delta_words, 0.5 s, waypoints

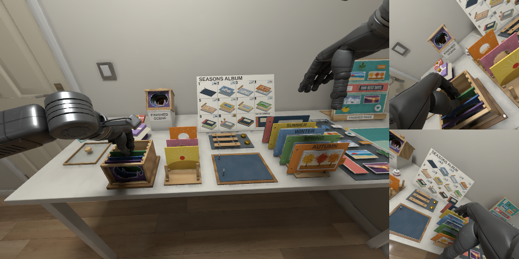R 291 109 315, 0 100 0, 11 0 99, 96, tips 15 -12 123, 21 106 124, 4 106 125, -13 107 122, -28 104 102. L -230 300 344, -4 100 5, 5 5 -100, 0, tips 14 -40 124, 24 -53 126, 6 -54 125, -10 -43 56, -22 -42 51. Base. Camera 416, -1 54 84, 100 2 0

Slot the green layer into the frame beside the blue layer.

R right 1 tipaway 0 L up 2 open 3t500503500i500497500m500497500r500500500l501501500 B500501500
